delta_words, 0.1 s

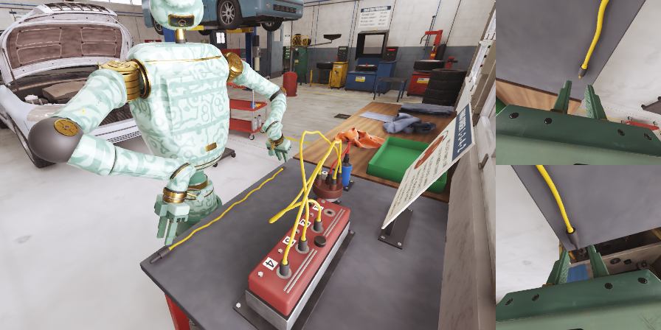R -265 516 526, -28 89 -35, 75 -3 -67, 34. L 165 518 1055, 31 90 31, -79 6 61, 25. Base. Camera 588, -1 46 89, 100 2 0

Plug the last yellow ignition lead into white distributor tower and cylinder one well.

R left 12 down 13 away 4 tipnear 1 ccw 2 tipleft 4 L left 6 down 12 away 12 tipaway 4 cw 3 B500500500
